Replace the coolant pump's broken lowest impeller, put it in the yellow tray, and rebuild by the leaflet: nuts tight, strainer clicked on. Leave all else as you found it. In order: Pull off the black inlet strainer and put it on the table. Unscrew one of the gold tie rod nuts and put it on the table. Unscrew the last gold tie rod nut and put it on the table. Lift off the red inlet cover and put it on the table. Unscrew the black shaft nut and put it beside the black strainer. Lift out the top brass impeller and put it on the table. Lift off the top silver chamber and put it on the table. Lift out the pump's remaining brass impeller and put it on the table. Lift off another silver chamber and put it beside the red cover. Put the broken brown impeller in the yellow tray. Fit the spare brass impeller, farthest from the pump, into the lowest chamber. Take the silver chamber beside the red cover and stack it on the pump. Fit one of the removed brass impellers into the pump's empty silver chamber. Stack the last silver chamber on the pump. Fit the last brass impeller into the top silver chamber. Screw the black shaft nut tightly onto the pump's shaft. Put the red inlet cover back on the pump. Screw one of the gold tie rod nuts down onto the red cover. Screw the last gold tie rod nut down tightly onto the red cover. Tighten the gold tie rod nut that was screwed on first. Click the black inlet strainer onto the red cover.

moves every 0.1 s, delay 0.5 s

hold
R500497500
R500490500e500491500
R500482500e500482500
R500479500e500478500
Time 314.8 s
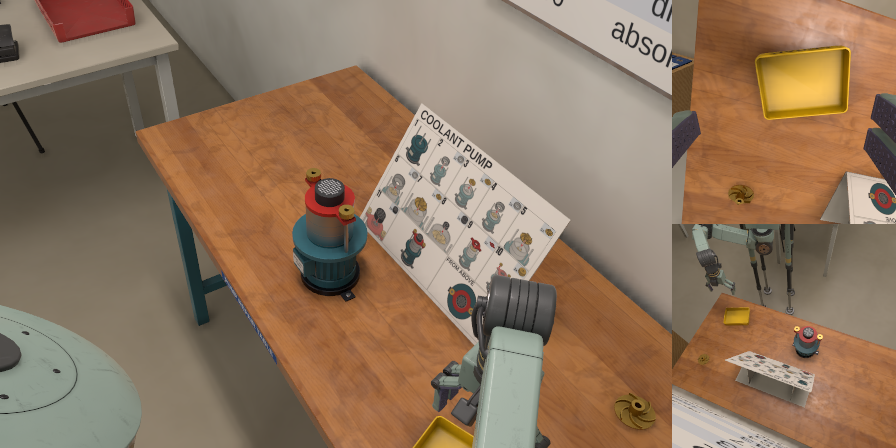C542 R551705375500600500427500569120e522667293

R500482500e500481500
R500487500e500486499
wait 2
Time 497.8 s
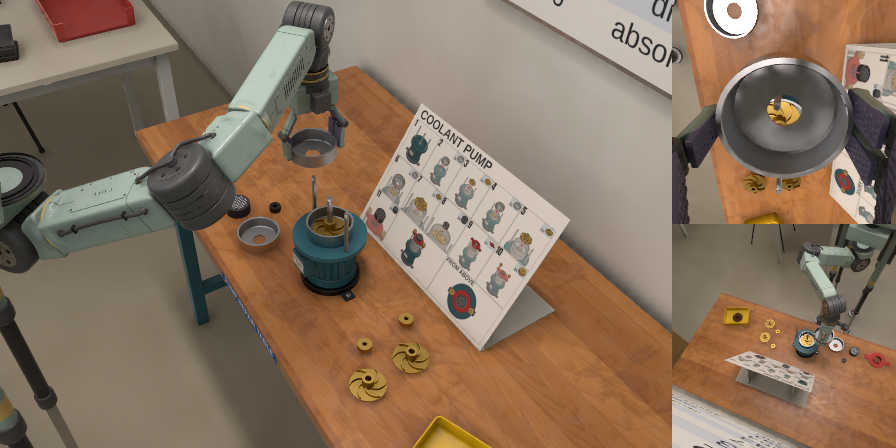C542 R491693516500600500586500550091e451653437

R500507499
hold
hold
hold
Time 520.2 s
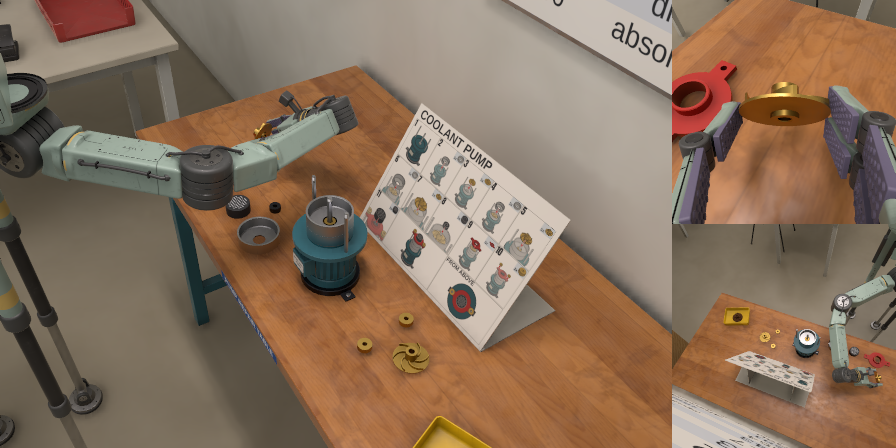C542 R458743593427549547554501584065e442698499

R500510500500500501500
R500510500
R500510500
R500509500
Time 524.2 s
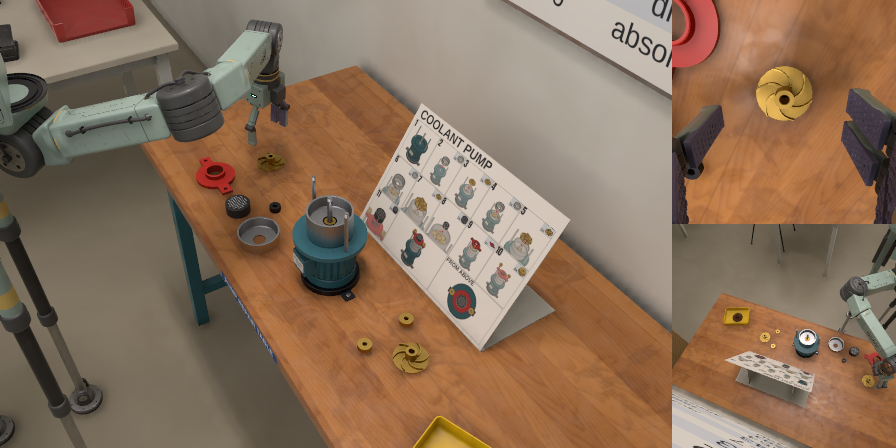C542 R459738593496600503554500584092e439665504

R504524497500499500460
R504529498500500500460
R502528499500500500460
R501524499500500499460
R500518500500500499462
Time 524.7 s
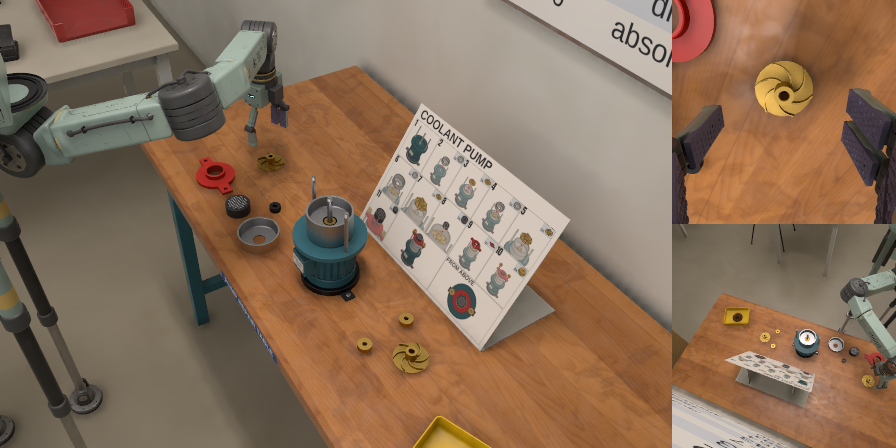C542 R459739593500600500554500584092e439665506

R500509500500500500500
hold
hold
R500500500500500500479
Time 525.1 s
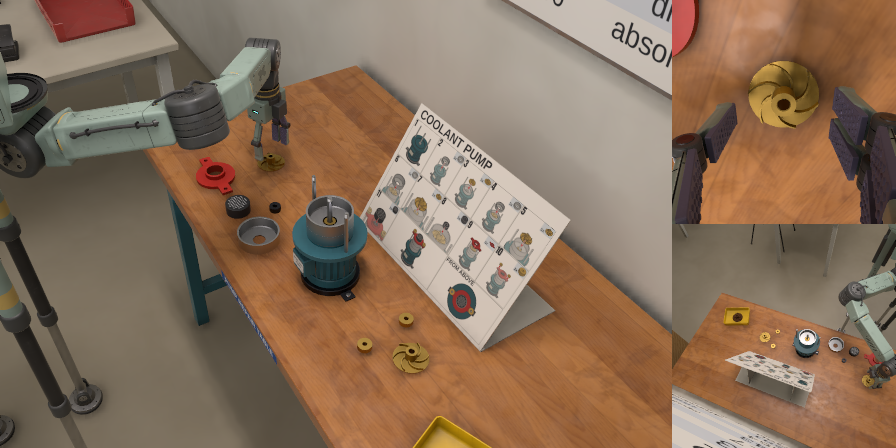C542 R460751592500600500554500584069e441671506

hold
hold
hold
hold
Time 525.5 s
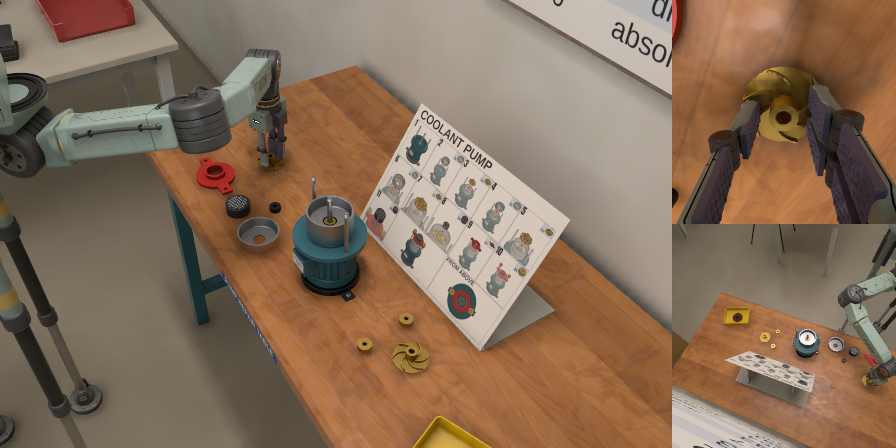C542 R460756592500600500554500584033e441673506

hold
hold
hold
R500487500
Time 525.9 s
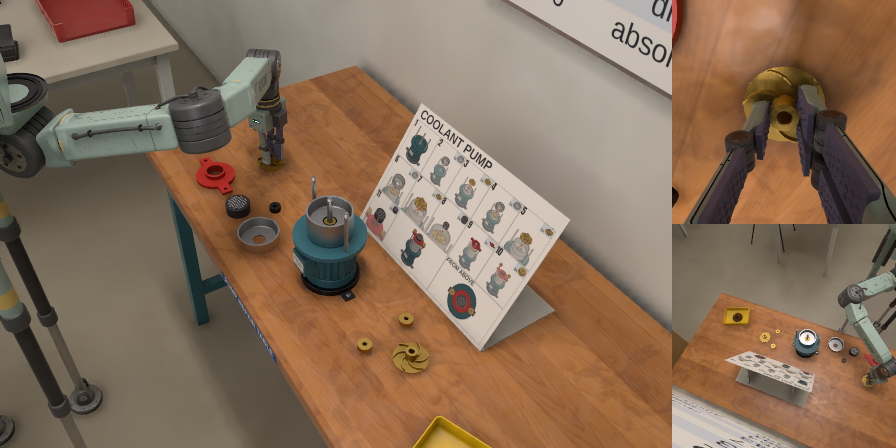C542 R460756592500600500554500584021e441673506

R500473500
R499460500
R500454500
R500456500e495485498
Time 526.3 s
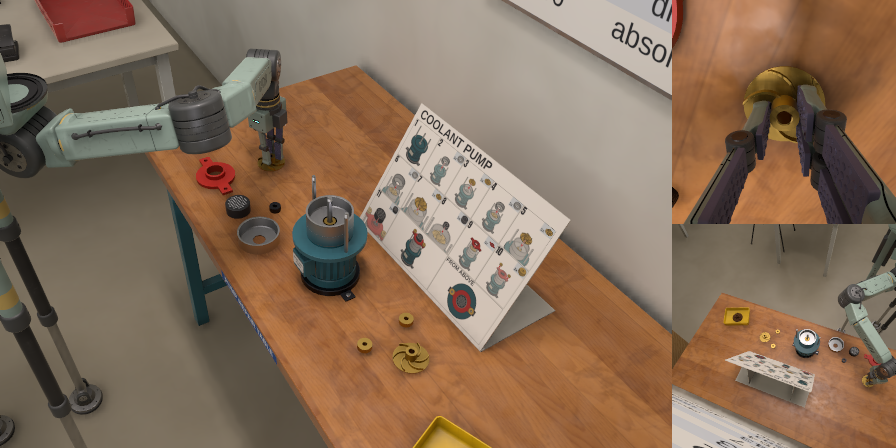C542 R460756592500600500554500584020e441673506

R500463500e499498498
R500473500e500500499
R500483500
R500491501
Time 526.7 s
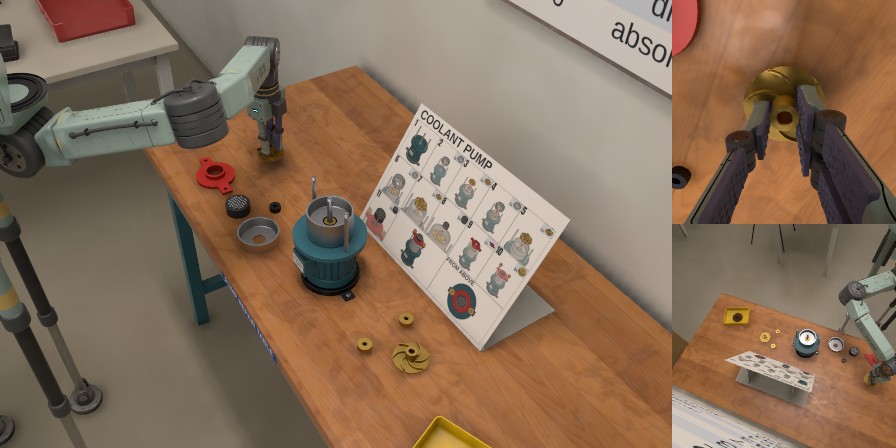C542 R460745592501600500554500584020e440668505

hold
R500500500
hold
hold
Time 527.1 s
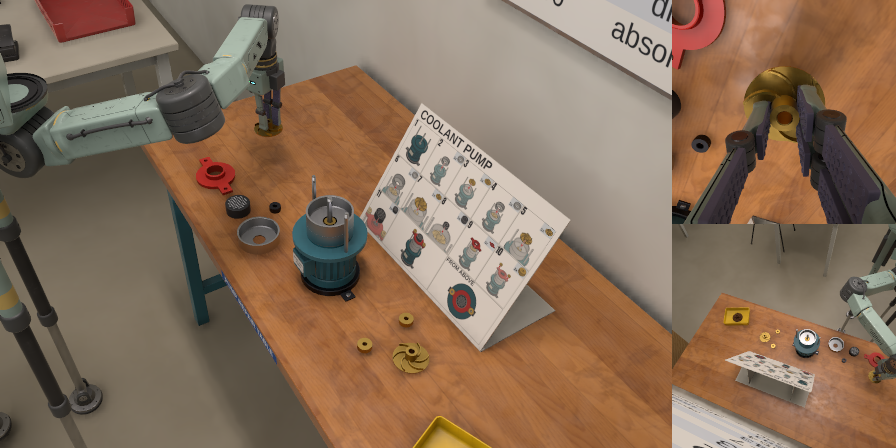C542 R460729592500600500554500584020e439665504

B500497500
B499492500
B498485500
B498480500
B497475500
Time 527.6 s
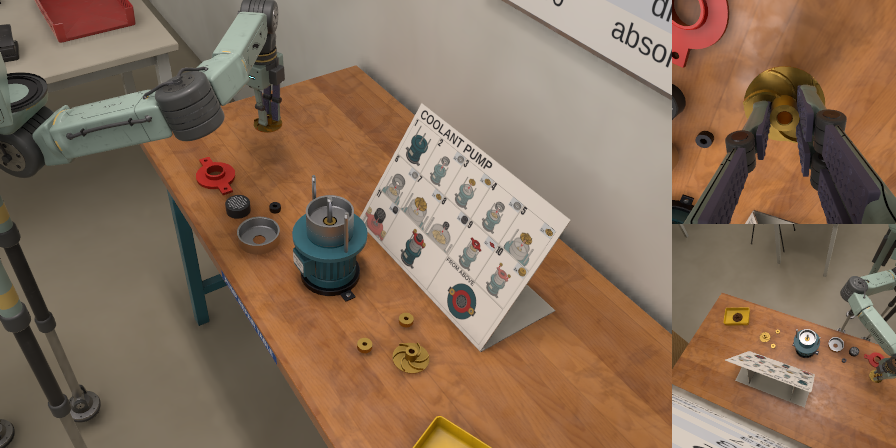C542 R460727592500600500554500584020e438664504

B497470500
B496466500
B496464499
B495462499
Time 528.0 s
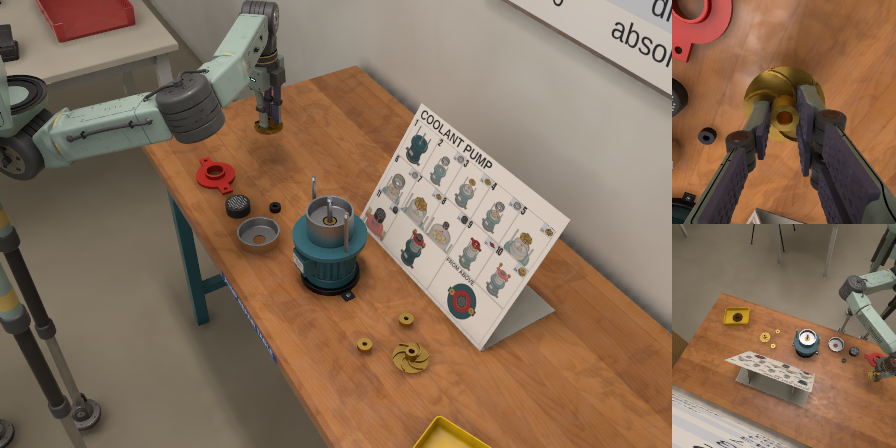C542 R461727589500600500554500584020e439664501

B495460500
B495458500
B496459500
B496461500
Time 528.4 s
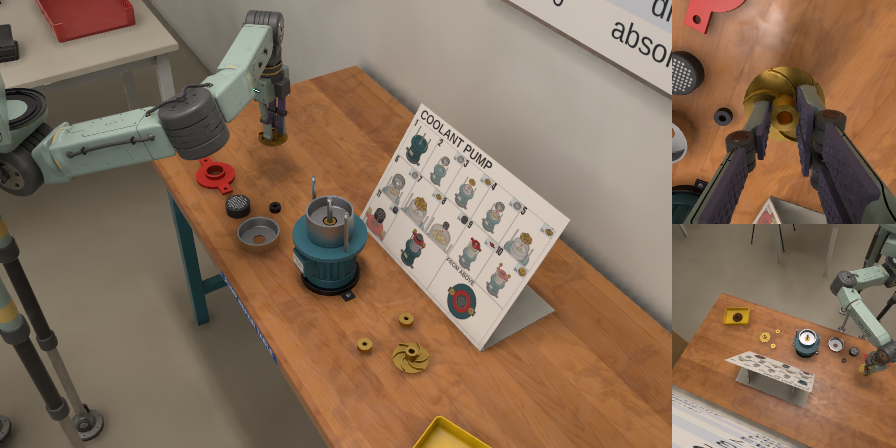C542 R465727577500600500554500584020e443664489

B496462500
B496465499
B496468499
B497472500
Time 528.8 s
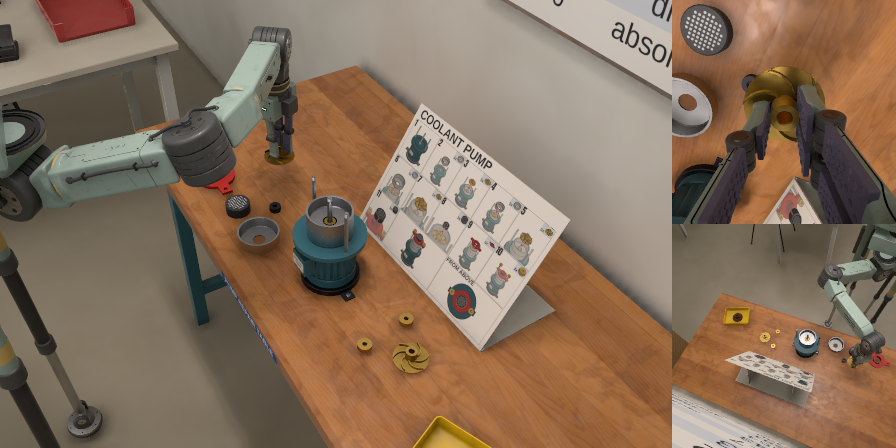C542 R470727559500600500554500584020e448664472

B498477500
B498482500
B498488500
B499494500
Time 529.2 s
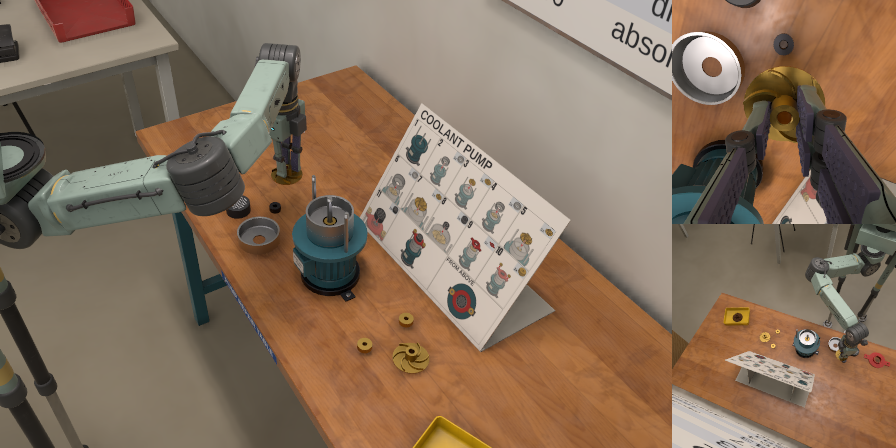C542 R475727543500600500554500584020e453664455

hold
hold
hold
hold
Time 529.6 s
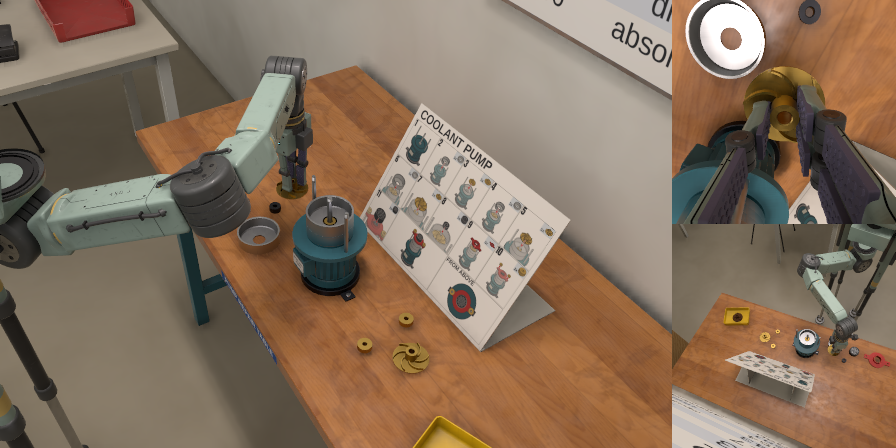C542 R478727532500600500554500584020e456664445

hold
hold
R500486500
R500471500
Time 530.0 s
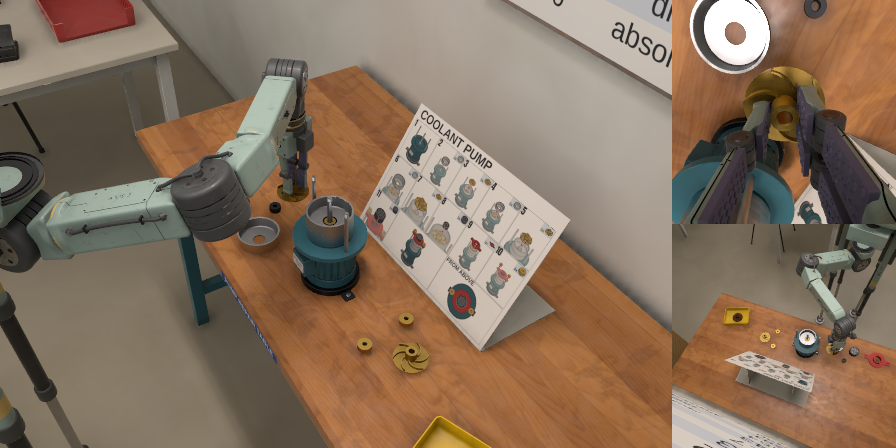C542 R478727531500600500554500584020e456664443

R501459497500501500500e498495500
R504453493500503500500e498495499
R509451487500506500500
R512454481500508500500
R516461473500511500500
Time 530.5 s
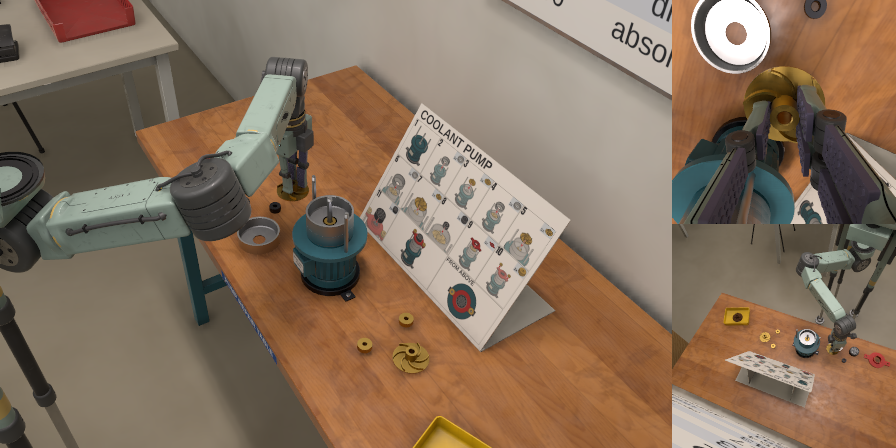C542 R478725531500600500554500584020e456663443

R521472466499515500500
R525485462499517501500
R524496462500517500500
R521506465500515500500
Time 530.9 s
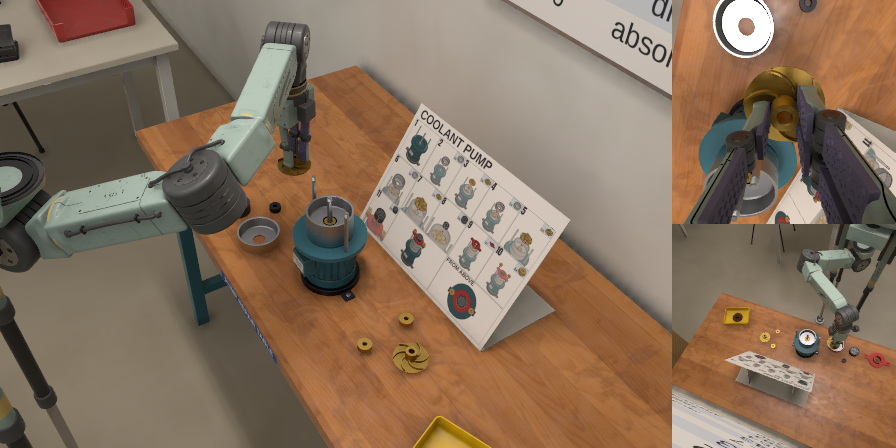C542 R480705528500600500558499582020e454658442

R519512470500513500500
R513514480500508500500
R507512489499504499500
R502506496499502499500
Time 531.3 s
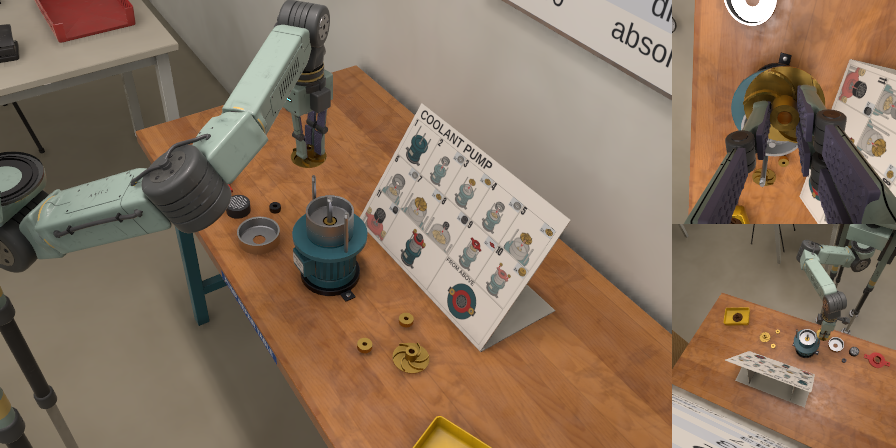C542 R489692514500600500574500567020e449653435

R500502499500501500500
R500500500
hold
hold
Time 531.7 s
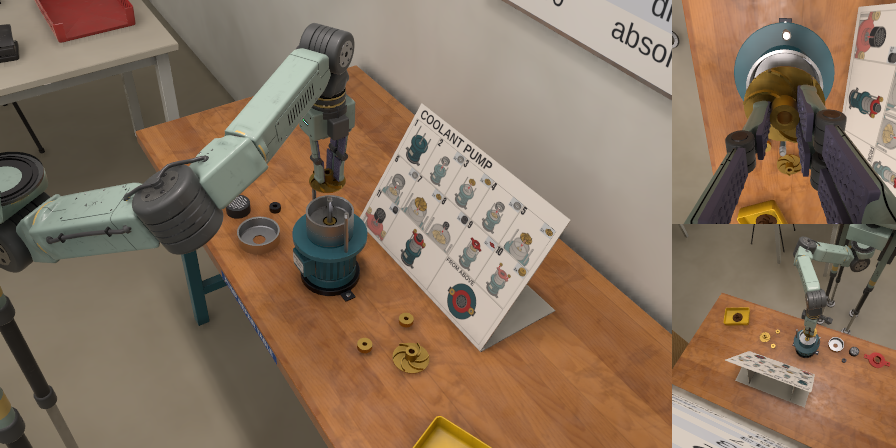C542 R497696501500600501585500552020e448655428

hold
hold
R500499501
hold
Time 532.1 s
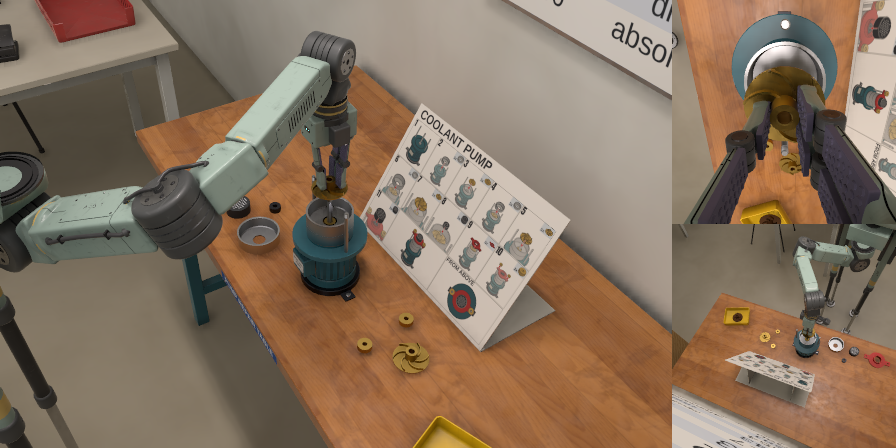C542 R498698500500600500586500551020e448656427

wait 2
R500504499
R500509499
R500511500
R500510500
R500509500
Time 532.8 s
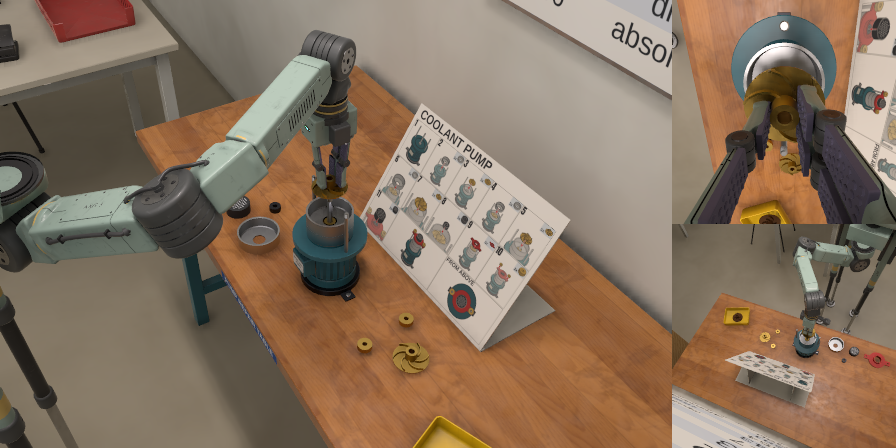C542 R498698500500600500586500551020e448656427

R500509500
R500516500
R499522500
R499525500
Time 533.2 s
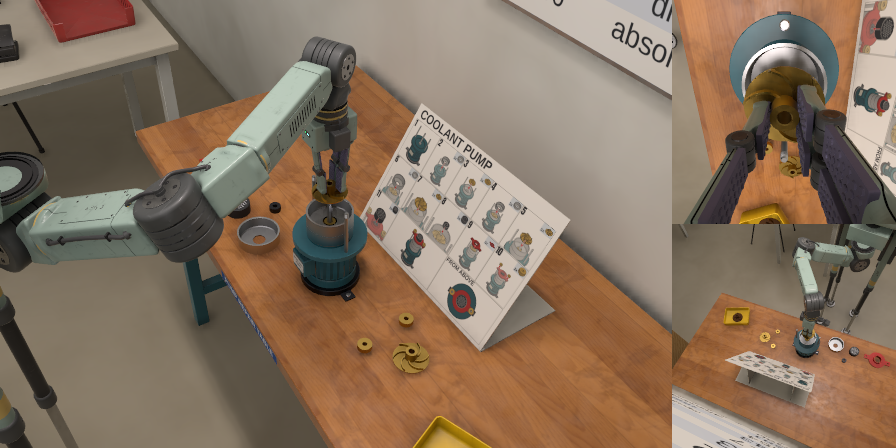C542 R498701500500600500586500551020e448657426

R500523500
R500517500
R500512500
hold
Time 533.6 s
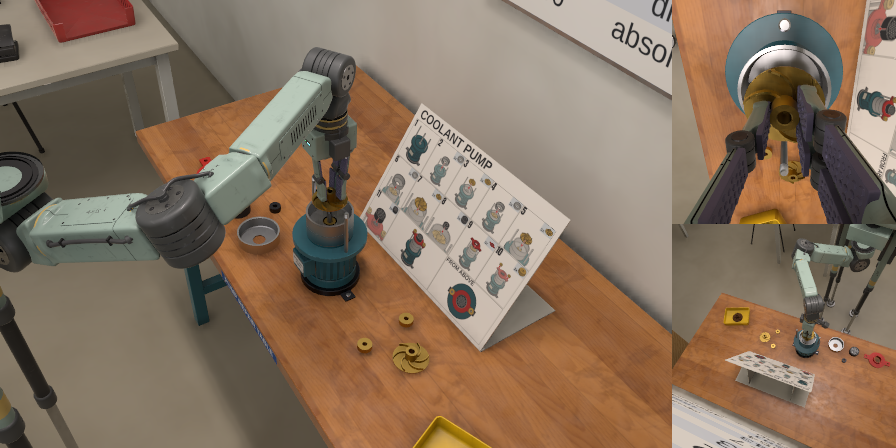C542 R498707500500600500586500551020e449660425

R500501500
hold
hold
R500501500500500500512
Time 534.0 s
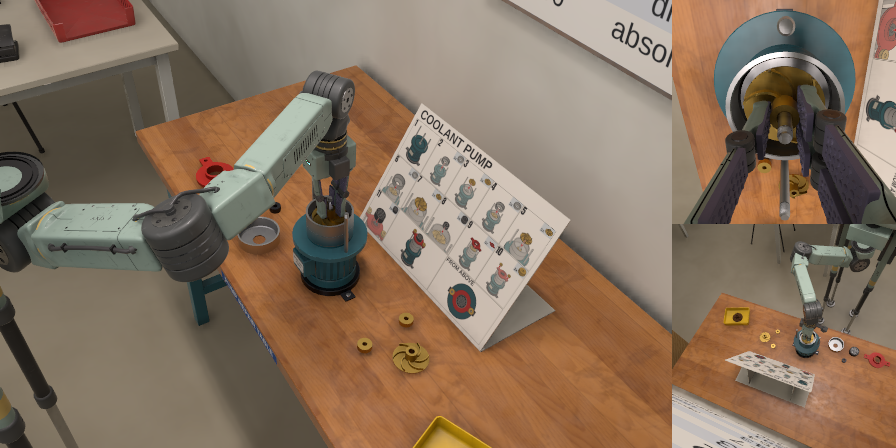C542 R498717500500600500586500551020e450664424

hold
hold
hold
hold
hold
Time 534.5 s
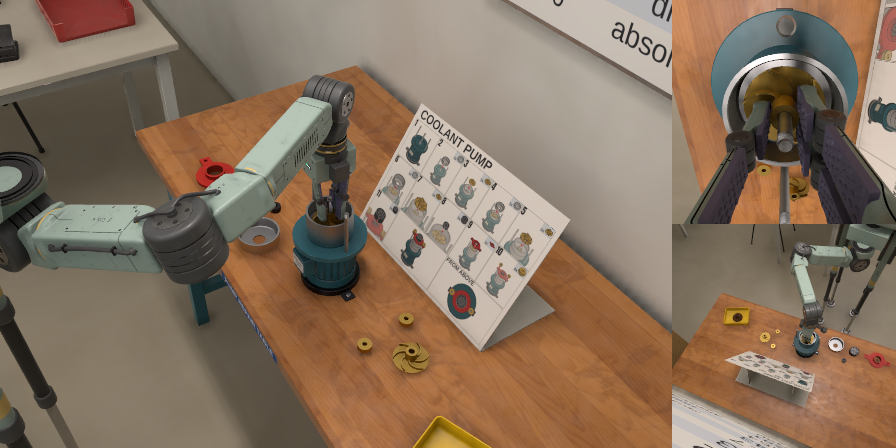C542 R498718500500600500586500551020e450665423

R500492500
R500479500
R500468500
R500465500
R497468502
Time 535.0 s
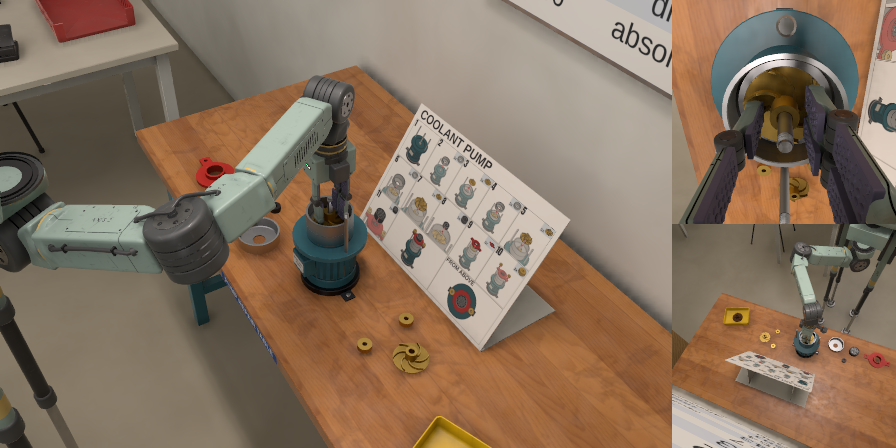C542 R498718500500600500586500551032e450665423

R491475506
R480483513500500500540
R467489521500500500540
R459497527500501501540e500496506
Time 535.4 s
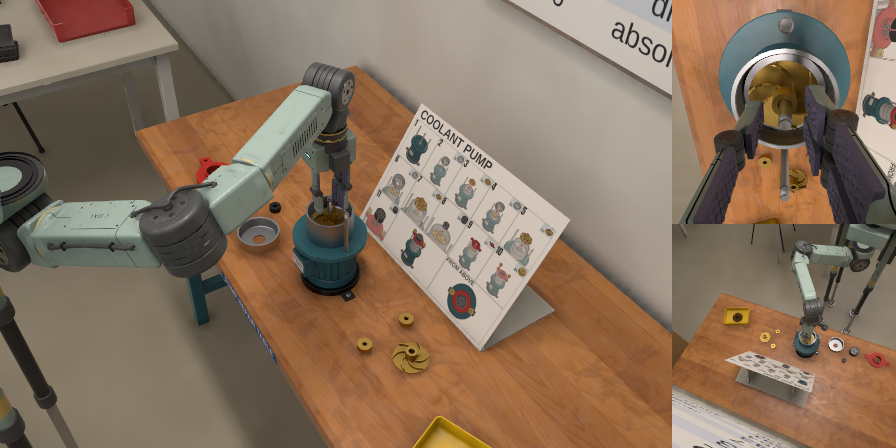C542 R498710500500600500586500551032e449661424

R457507527500501501540e506506507
R458517527500500500540e507509507
R461526525500500500540
R467535521500501501540
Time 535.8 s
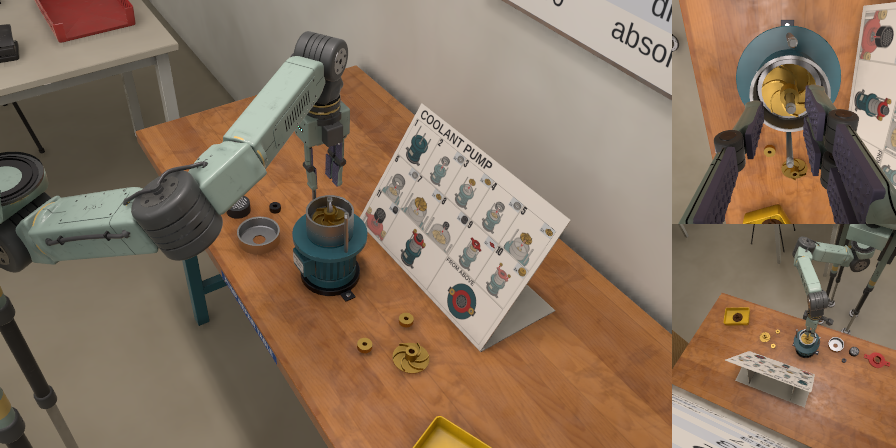C542 R493699503500600500586500551033e448655427

R473542518500501501538
R479547514
R484550510
R489549507
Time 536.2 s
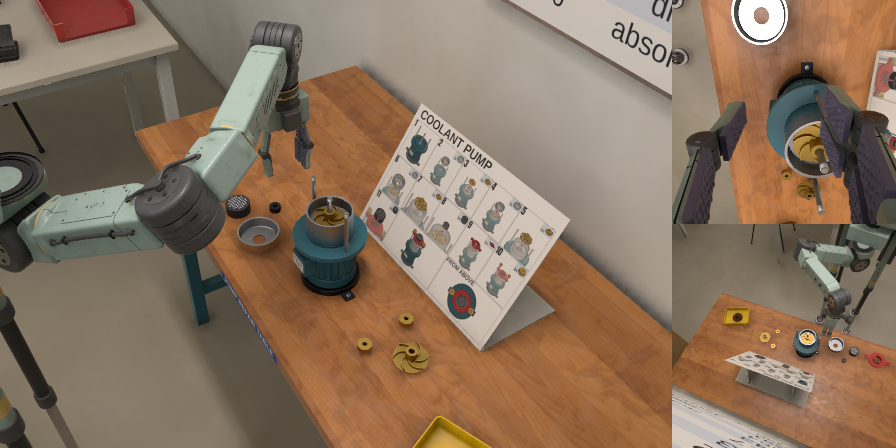C542 R475701515501600500586499550064e449656429

R494543504
R496535502
R498525501
R500513500
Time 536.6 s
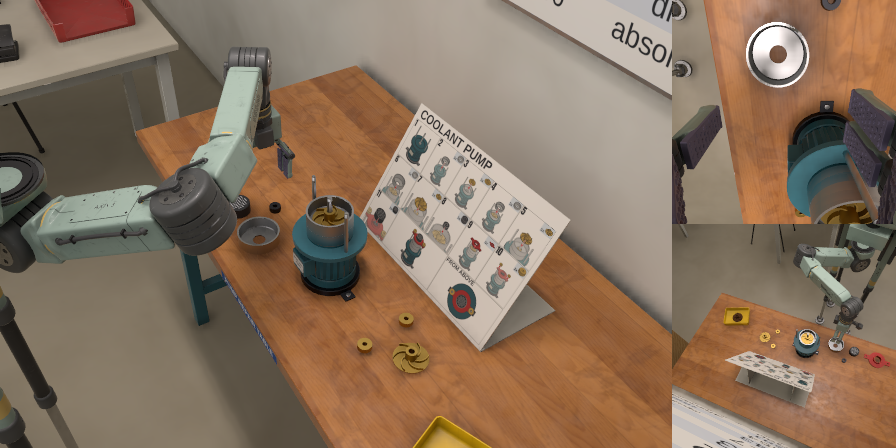C542 R462719523500600499587500549099e452661433

hold
R500501500
hold
hold
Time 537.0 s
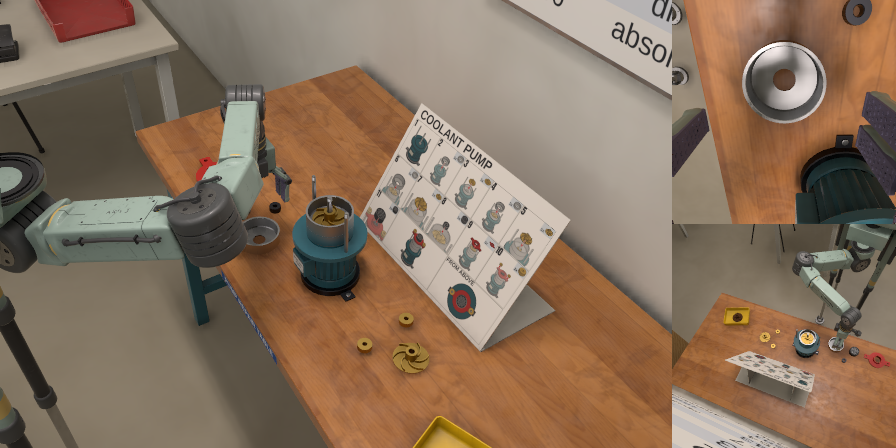C542 R459738525500600499587500549111e456669435

R500512500500500500491
R500524500
R500529500
R500527500
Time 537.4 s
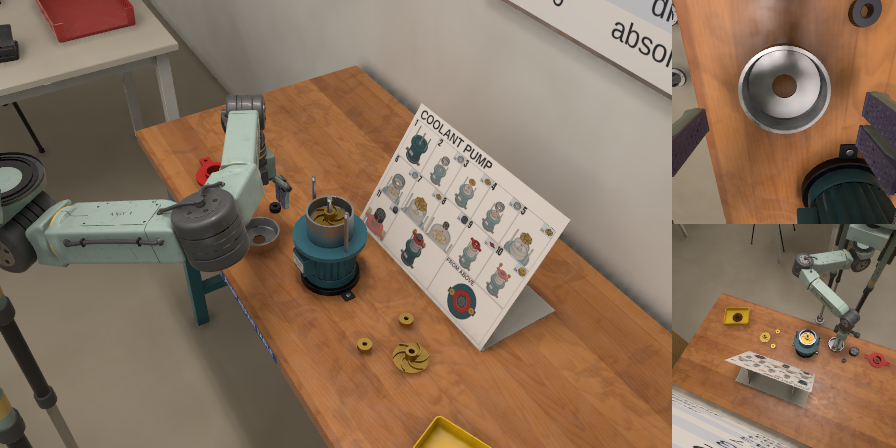C542 R459742525500600500587500549111e456671435

R500523500
R500517500
R500509500
R500503500
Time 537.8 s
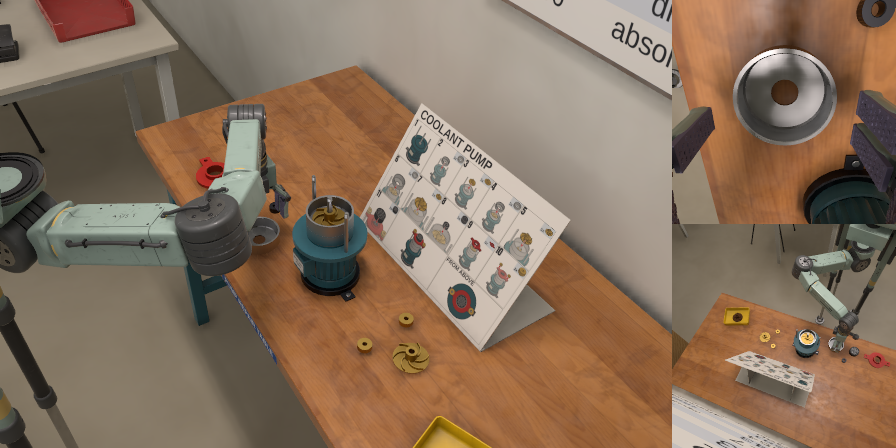C542 R459749525500600500587500549102e457673435

hold
R500500500500500500479
hold
hold
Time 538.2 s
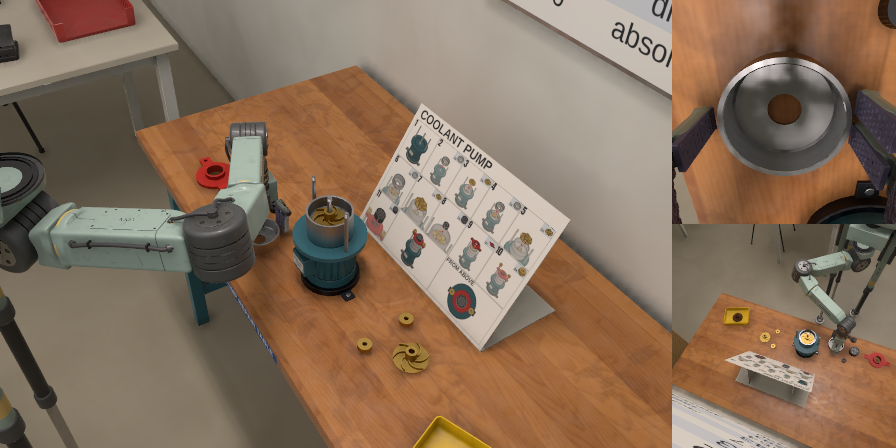C542 R459758525500600500587500549102e458678436

hold
hold
hold
hold
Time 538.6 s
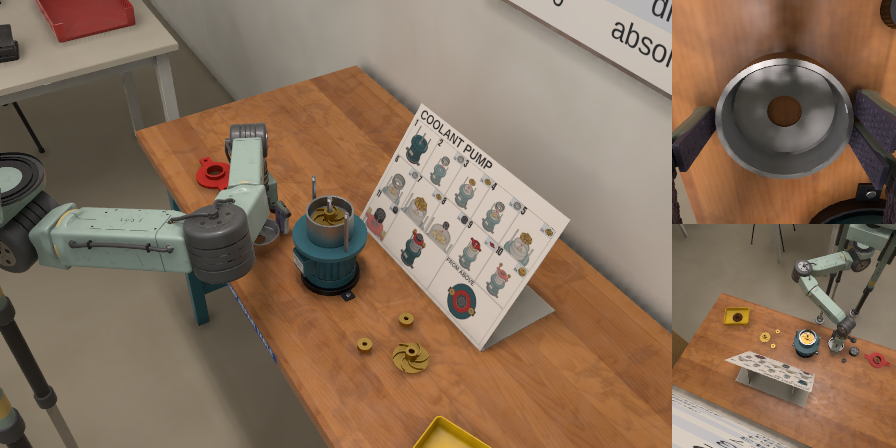C542 R459758525500600500587500549099e458679436

hold
hold
hold
R500486500
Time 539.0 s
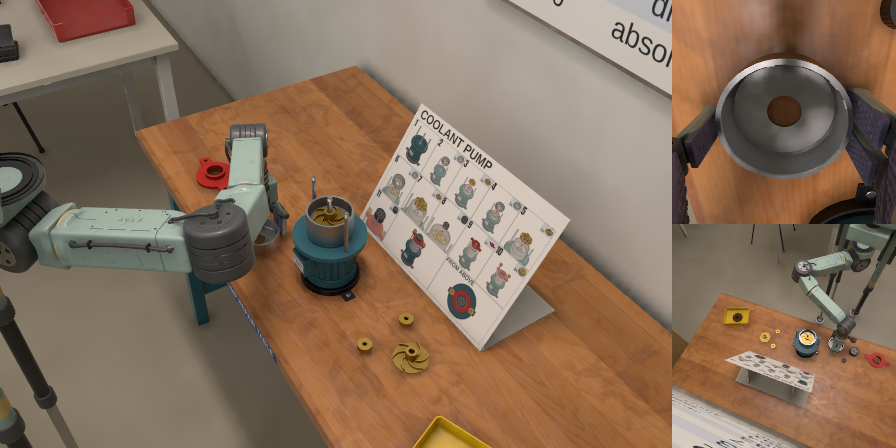C542 R459758525500600500587500549091e458679436

R500472500
R501459499
R503450498
R505448497
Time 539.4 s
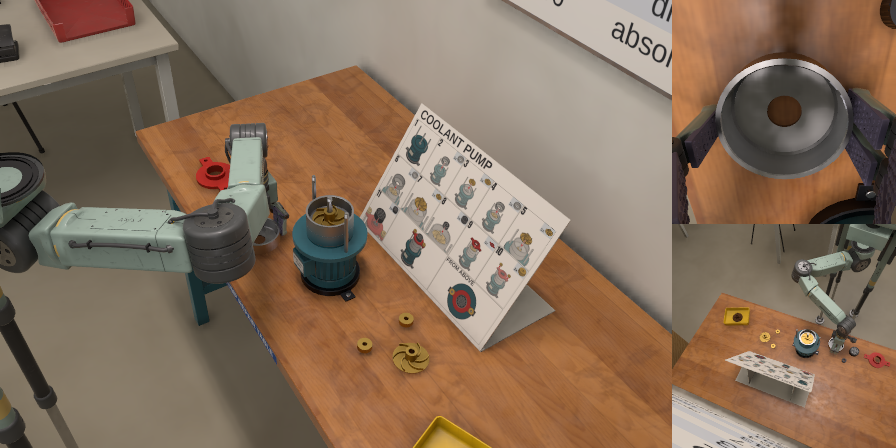C542 R459758525500600500587500549091e458679436

R507449496500500500500
R510450494
R513450492
R516452490
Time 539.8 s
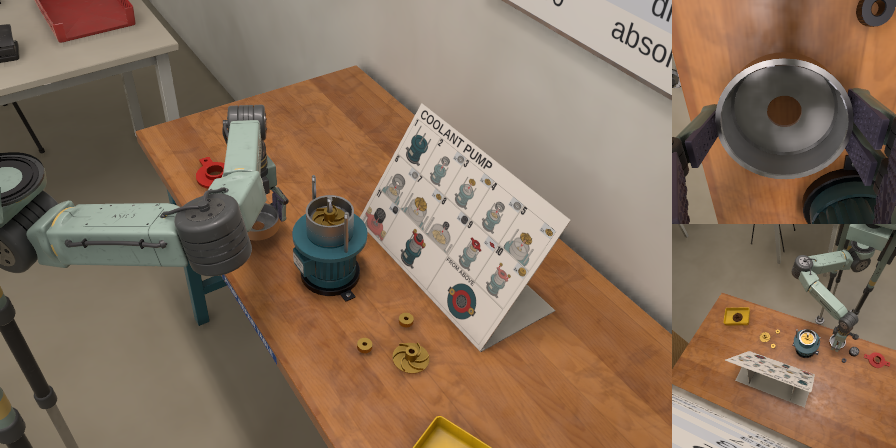C542 R459745525500600500587500549091e457673435

R519453488
R523457485500499500500
R527461482
R532466480
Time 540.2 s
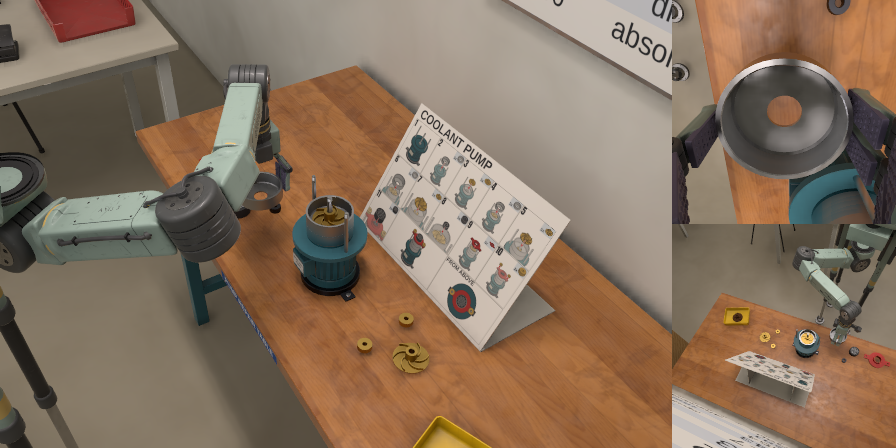C542 R463722522500600500587500549091e453663432

R536473478
R539484475
R540494474
R533508479
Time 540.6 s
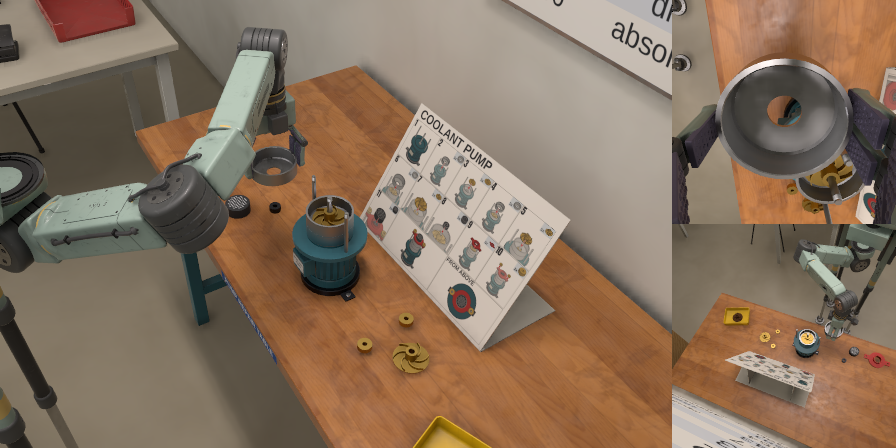C542 R472702516500600500586500550091e449657430

R526518484
R514519491500499499500
R506515496
R501508500
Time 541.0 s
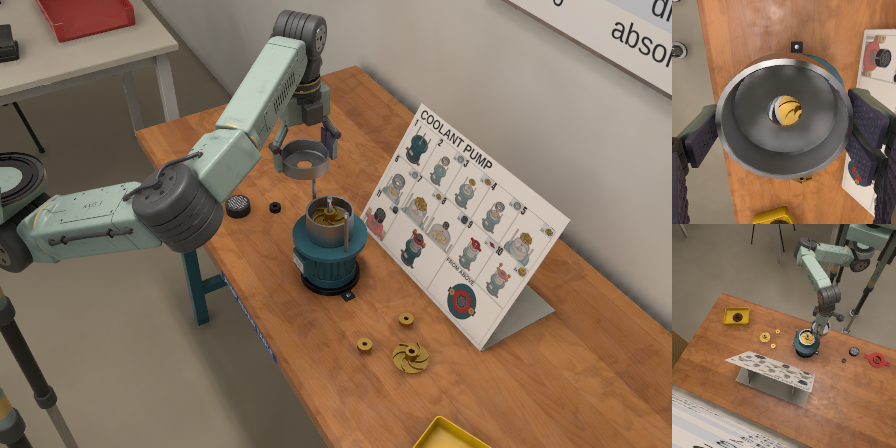C542 R488693506499600501586500550091e448655429

hold
hold
hold
R499503500
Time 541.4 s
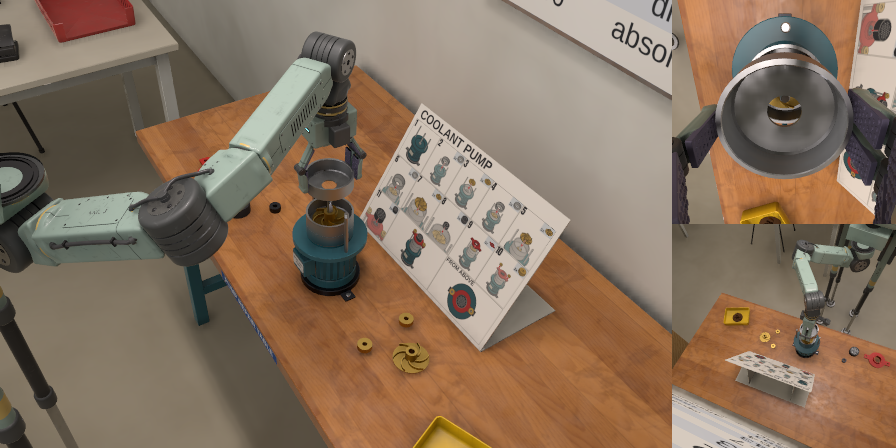C542 R498700500500600500586500551091e449659427

R499508500
R500515499
R500520499
R500519500
R500515500
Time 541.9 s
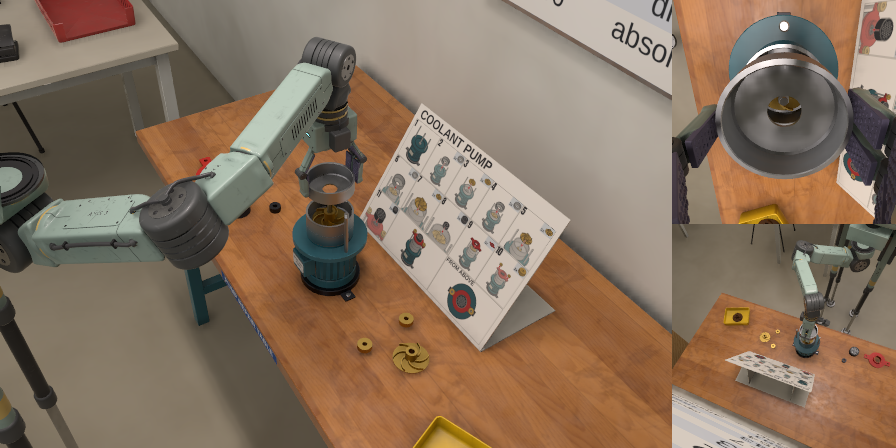C542 R498701500500600500586500551091e449660426

R499511500
R500508500
R500505500
R500505500
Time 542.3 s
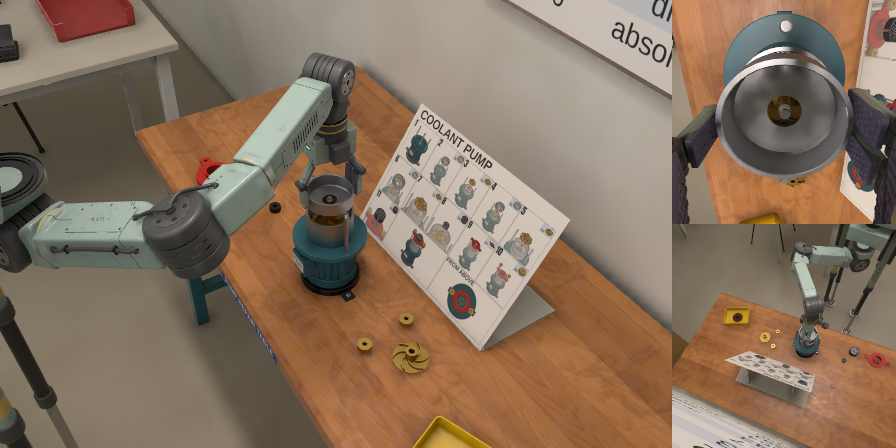C542 R498709500500600500586500551091e450663425

hold
hold
R500501500500500500512
hold
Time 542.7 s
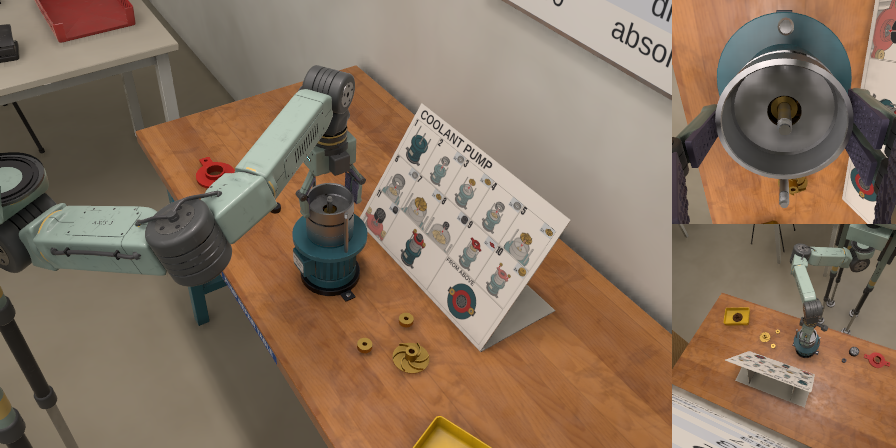C542 R498714500500600500586500551091e451666424

hold
hold
hold
hold
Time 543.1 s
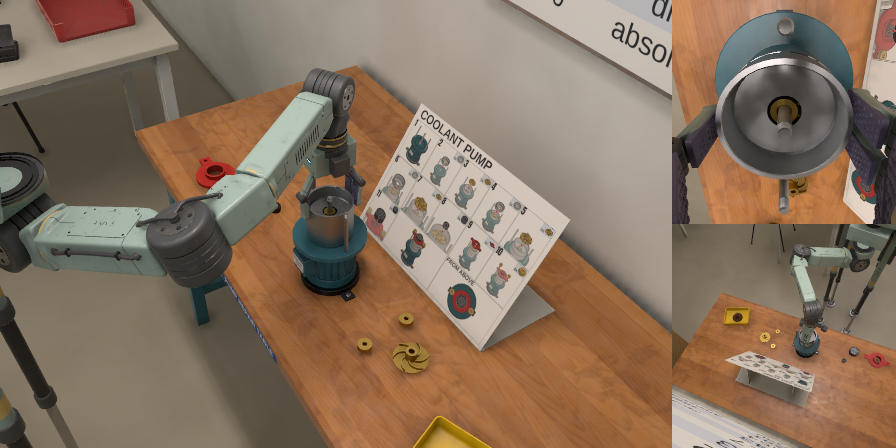C542 R498715500500600500586500551091e451667424

R500498500
R500487500
R500475500
R499466500
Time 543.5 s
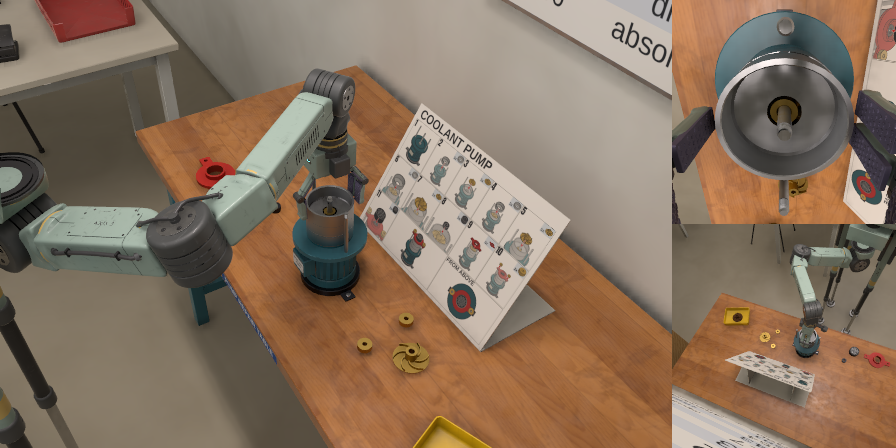C542 R498715500500600500586500551103e451667424

R501464498500500500460
R508471489500500500460
R516483478500501500460
R523495467500501500460
R526505462499500500460
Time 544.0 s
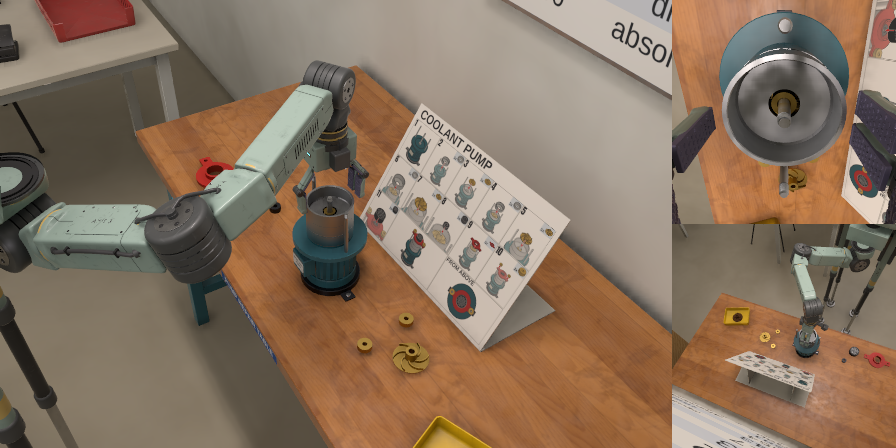C542 R498710500500600500586500551103e450664425

R527513461499500500460
R527517462500501500464
R526520464
R525522464
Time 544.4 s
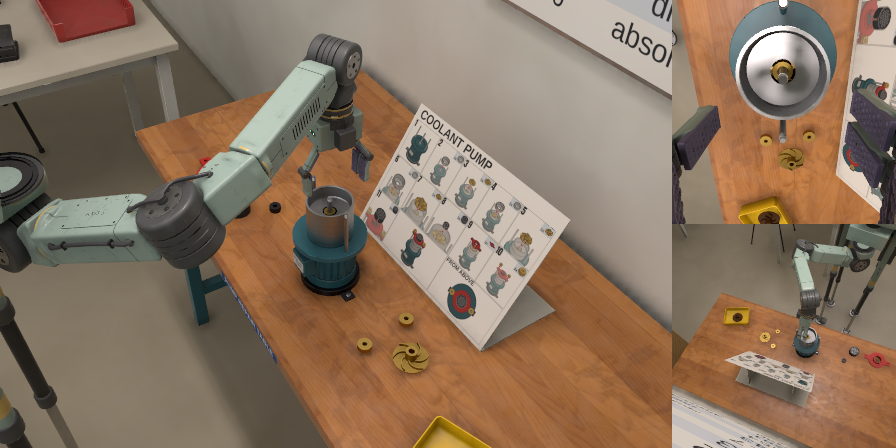C542 R501697495500600501586500551093e449659425

R524525464
R523526466
R523529468
R522532469
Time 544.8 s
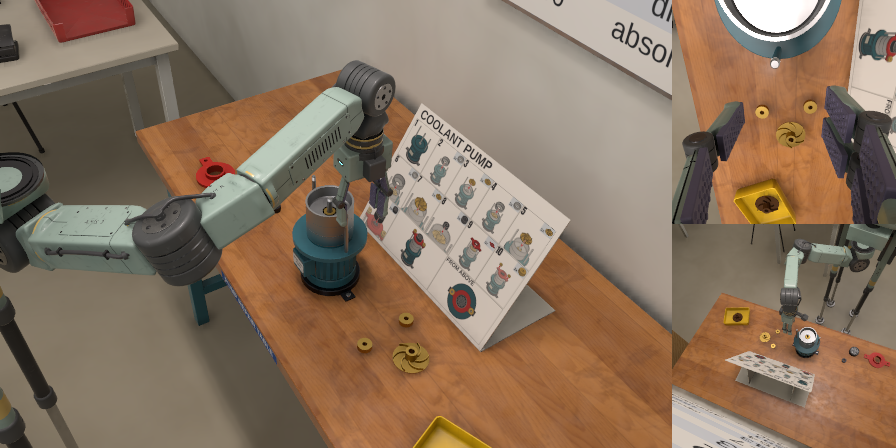C542 R513702478499600500587500550058e448663420

R520535471
R518536475
R514535481
R509532488
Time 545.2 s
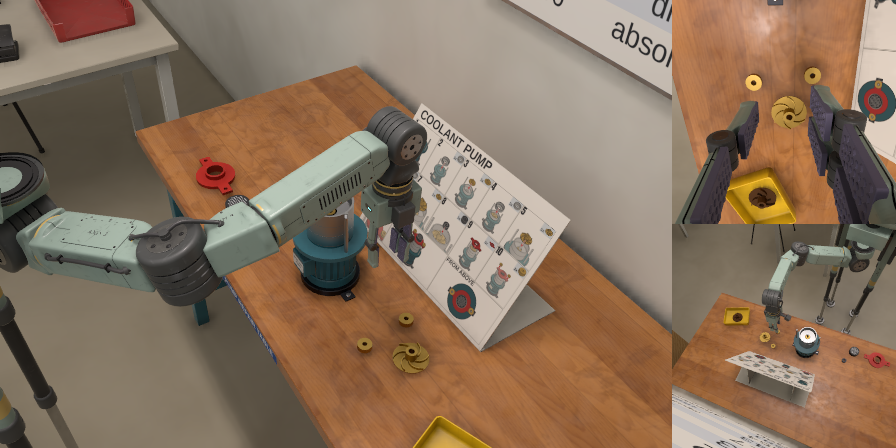C542 R524712463499600501587500550040e448670417

R505525494
R502516497
R500507500
hold
